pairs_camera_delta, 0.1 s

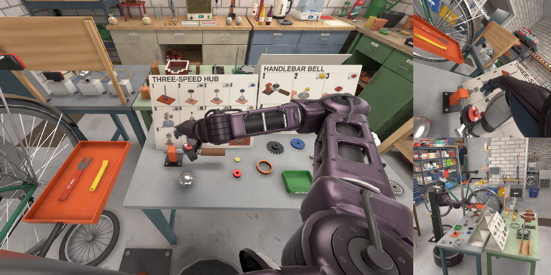R -67 18 541, -11 53 84, -71 -63 30, 66, tips 13 0 105, 20 79 105, 5 79 105, -8 34 55, -19 34 49. Base. Head -27 47. Camera 555, 0 -68 -73

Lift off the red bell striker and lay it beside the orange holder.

position x=+2 y=-10 z=+9 rotation rx=-3.6 ry=+6.8 rz=+6.7 grip=+1 index index_x=+0 index_y=+1 index_z=+0 ring ring_x=+0 ring_y=+0 ring_z=+0 little little_x=+0 little_y=+0 little_z=+0
